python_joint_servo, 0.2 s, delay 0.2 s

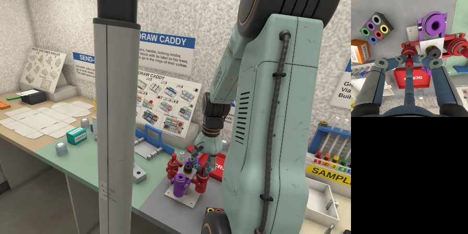R joints -27 12 127 -4 37 -19, 329 165 1002, -1 -1 -100, 66 75 -1, 14, tips 0 -15 147, 13 7 147, -12 7 147. Torso joints 311. Base. Camera -225 36 1474, 81 38 -44, 46 -88 8
arm.servo_j([-0.463, 0.211, 2.209, -0.068, 0.654, -0.335])
arm.gripper.move(0.014)
arm.move_thumb(0.000, -0.015, 0.147)
arm.move_index(0.013, 0.007, 0.147)
arm.move_middle(-0.012, 0.007, 0.147)
torso.move(0.311)
base.move(0.000, 0.000, 0.000)

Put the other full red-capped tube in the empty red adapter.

arm.gripper.move(0.023)
arm.move_thumb(0.000, -0.020, 0.147)
arm.move_index(0.017, 0.009, 0.147)
arm.move_middle(-0.017, 0.009, 0.147)
